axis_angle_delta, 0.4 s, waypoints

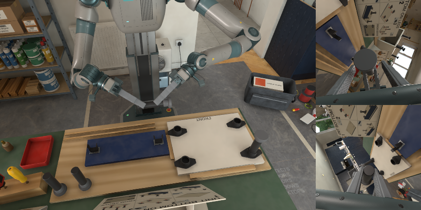R 623 -40 1118, 47 79 -40, -64 -1 -77, 30. L 620 23 1121, 48 -78 -40, 64 0 77, 84. Base. Camera 1227 -32 1749, -68 7 -73, 13 99 -3

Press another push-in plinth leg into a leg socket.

right position: 0.0 0.0 0.0; rotation: 0.72 -0.69 0.08 0.2; gripper: 0.0
left position: 0.2 -0.3 -0.2; rotation: 0.38 -0.49 0.79 0.2
base: 0.0 0.0 0.0
